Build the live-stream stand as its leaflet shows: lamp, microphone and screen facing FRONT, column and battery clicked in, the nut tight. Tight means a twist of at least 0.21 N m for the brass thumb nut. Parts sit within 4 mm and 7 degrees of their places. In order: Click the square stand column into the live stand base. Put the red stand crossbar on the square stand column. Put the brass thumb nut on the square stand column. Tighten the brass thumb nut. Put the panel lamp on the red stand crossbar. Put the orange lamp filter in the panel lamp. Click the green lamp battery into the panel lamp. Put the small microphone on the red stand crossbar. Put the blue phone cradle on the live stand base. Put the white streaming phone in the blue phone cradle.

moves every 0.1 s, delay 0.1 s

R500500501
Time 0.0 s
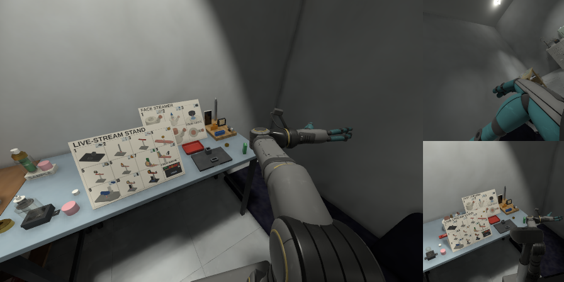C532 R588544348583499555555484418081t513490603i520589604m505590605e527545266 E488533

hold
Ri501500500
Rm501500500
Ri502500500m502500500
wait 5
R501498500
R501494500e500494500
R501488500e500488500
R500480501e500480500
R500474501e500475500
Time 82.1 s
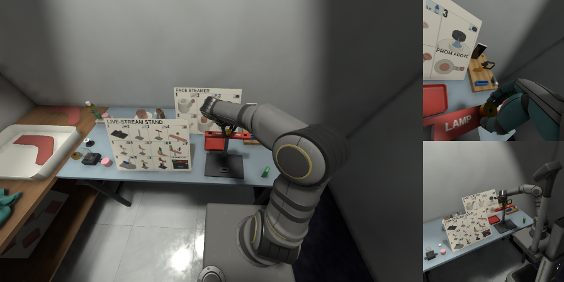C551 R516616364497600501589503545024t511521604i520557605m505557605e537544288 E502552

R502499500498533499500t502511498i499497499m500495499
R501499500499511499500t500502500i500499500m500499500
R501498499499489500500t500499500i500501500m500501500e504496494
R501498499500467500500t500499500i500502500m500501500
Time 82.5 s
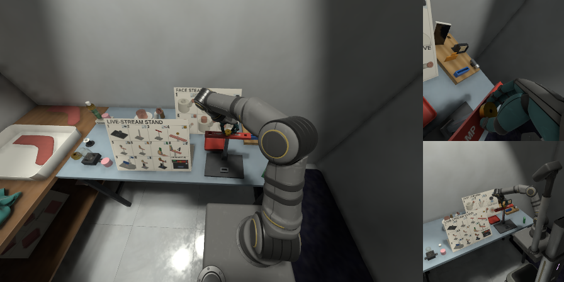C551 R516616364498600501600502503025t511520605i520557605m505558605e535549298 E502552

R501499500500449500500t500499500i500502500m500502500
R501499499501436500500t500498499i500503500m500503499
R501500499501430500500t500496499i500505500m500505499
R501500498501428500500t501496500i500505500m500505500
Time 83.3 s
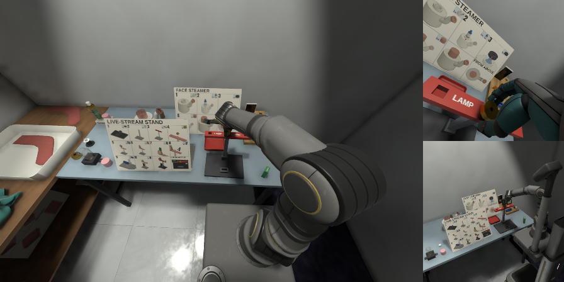C551 R516617364498600498532503595038t512514604i520564605m505565605e534539271 E502552

R502497503503454500500
R502498503502455501500
R502499503502455501500
R501499502502451501500
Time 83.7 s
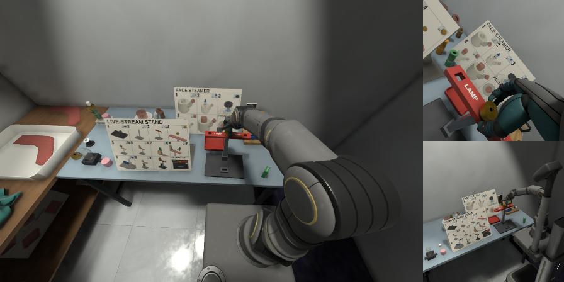C551 R516616364499600499481501598038t512514604i520564605m505565605e534539268 E502552

R500499502502442501500
R500498502502433501500
R500499502502427501500
R500499501502424501500
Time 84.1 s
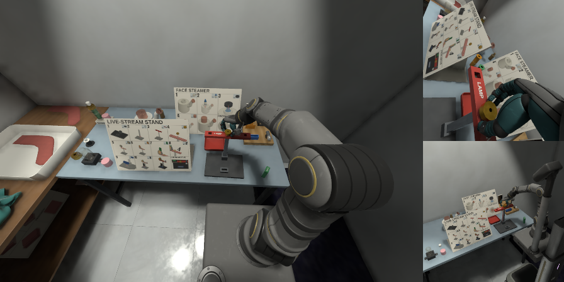C551 R516616364499600499437500578038t512514604i520564605m505565605e539540276 E502552

R501500500502423501500
R502500500501424501500
R502500500501428501500
R502501500500437500500t500505500i500496500m500496500
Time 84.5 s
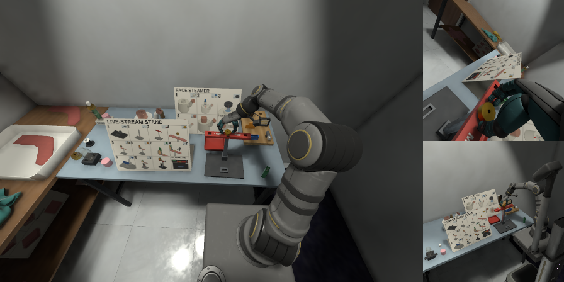C551 R516616364499600501400499496038t512514604i520564605m505565605e547547293 E502552

R502502500500450500500m500495500
R501502500500465499500t500505500i500496500
R501501500500480500500t500504500i500496500m500495500
Rt500504500i500496500
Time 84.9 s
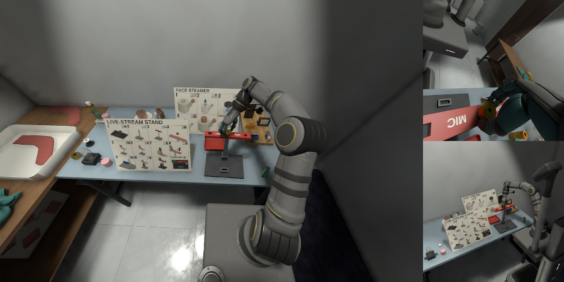C551 R516616364498600500420498440030t512518604i520560605m505560605e548557306 E502552

Rt500502500i500499500m500499500
Rt502517495i499492498m500493497
Rt503530488i498485495m500486493
Rt504533486i498483495m500484493
R501499500500507500500i498483494m499483493
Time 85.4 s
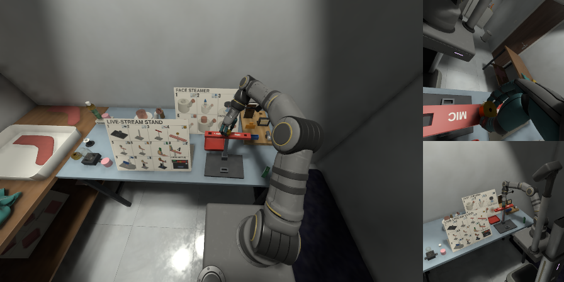C551 R516616364498600500425498434025t513521604i520558605m505558605e547558308 E502552

R500499500500515500500t503530487i498484495m499484494
R500499500500530500500t503527489i497486496m499486495
R500499500499545500500t502522492i498489497m500489496
R500499500499559500500t501517495i498492498m501491497
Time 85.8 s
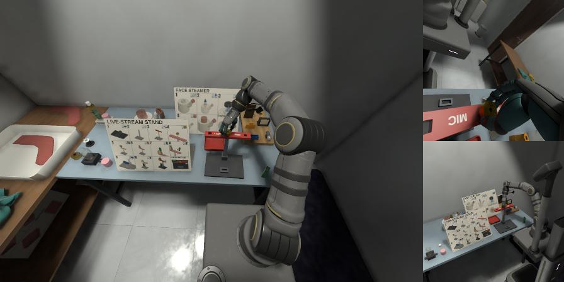C551 R516616364498600500417499444023t513522604i521557605m504557605e548556305 E502552

R500499500499568500500t501513497i499493499m501493498
R500499500499573500500t501511498i498495499m500495499
R501500500499575501500t501509498i499496499m500496499
R501500501499576501500t501508498i499498499m500497499
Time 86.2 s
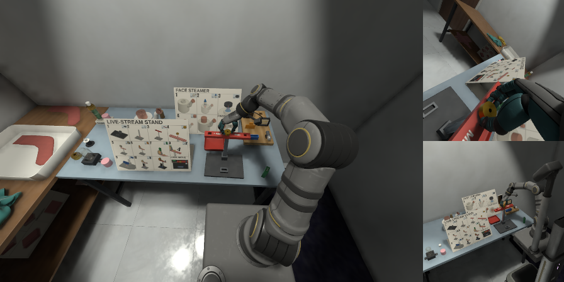C551 R516616364499600500400499509025t513520604i520557605m505557605e546546291 E502552

R502500501499576501500t501508498
R502500500499569500500t501511497i499496499m500496498
R502500500500559500500t502517495i499493498m500492497
R501499500500551500500t503525492i498488497m499488496
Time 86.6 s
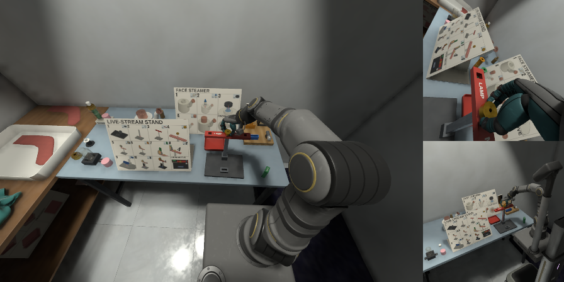C551 R516616364499600499431500573025t512520604i520558605m505558605e538540274 E502552

R500499501500546500500t504529489i498485495m499485494
R500499501500544500500t503528489
R500499501500543500500t502523491i498487496m500487495
R500499501500544500500t502523492
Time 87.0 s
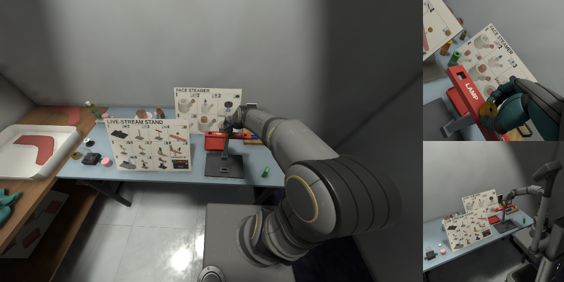C551 R516616364499600499488501599023t513523604i521558605m505558605e534539268 E502552

R501500501500551500500t502520493i498489497m500489496
R501499502500559500500t502517495i498491498m500491497
R502499502500567499500t502514496i499492499m500492498
R502499502500573499500t501512496e511517563
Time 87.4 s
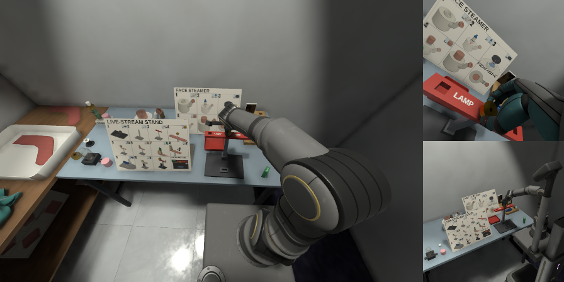C551 R516617364498600499531502595023t513522604i520558605m505558605e534539271 E502552

R502499502500573499500t501511497i499493498m500493498
R501499501499570499500t501511497i499495498
R501499500499559499500
R501499500498546499500t502514497i499495499
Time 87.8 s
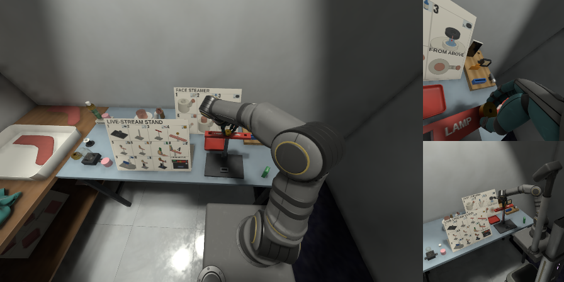C551 R516616364497600501592503539025t512520604i520557605m505558605e537545290 E502552

R501499500499524499500t501506499i499498500m500497499
R501498500499502499500t500499500i500500501m500501500
R501498500500478500500i500501500
R501498500500459500500t500498500i500502500m500502500
